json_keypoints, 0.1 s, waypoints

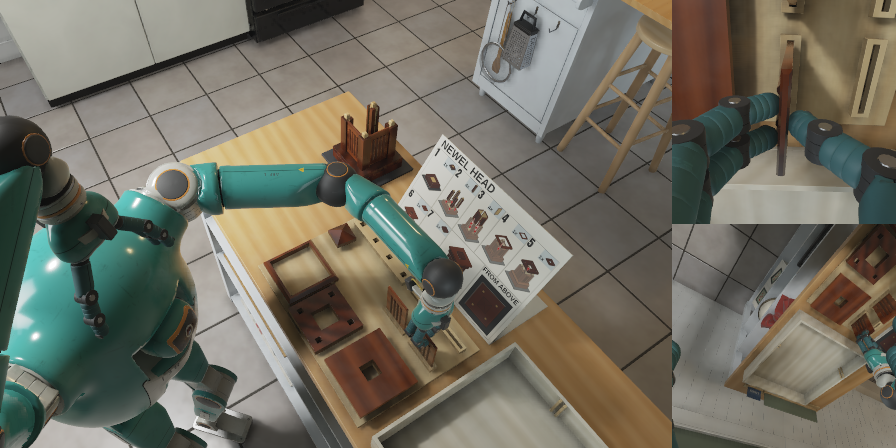R 209 -54 566, 26 0 -96, 0 100 0, 126, tips 0 -75 146, 12 74 147, -12 74 147. L 607 223 124, 0 0 -100, 63 78 0, 4, tips 0 11 146, 12 -10 147, -12 -11 147. Base. Camera 599 -312 1194, -21 56 -80, 94 34 0
{"right": {"points": [177.3, -54.4, 681.5, 208.8, -127.0, 565.4, 208.9, 19.1, 566.0], "thumb": [0.0, -74.9, 145.6], "index": [11.5, 73.6, 146.7], "middle": [-11.5, 73.6, 146.7]}, "left": {"points": [606.1, 222.4, 244.4, 614.2, 232.0, 124.5, 599.0, 213.3, 124.4], "thumb": [0.0, 10.8, 145.9], "index": [11.5, -10.1, 146.9], "middle": [-11.5, -10.7, 146.7]}, "base": [0.0, 0.0, 0.000]}

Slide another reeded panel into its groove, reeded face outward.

{"right": {"points": [178.0, -53.9, 680.8, 209.5, -126.6, 564.7, 209.7, 19.5, 565.3]}, "left": {"points": [606.6, 223.2, 244.4, 613.1, 230.7, 124.4, 600.1, 214.7, 124.5], "thumb": [0.0, 2.7, 143.4], "index": [11.5, -7.7, 146.4], "middle": [-11.5, -4.5, 145.5]}, "base": [-0.4, 0.4, 0.000]}
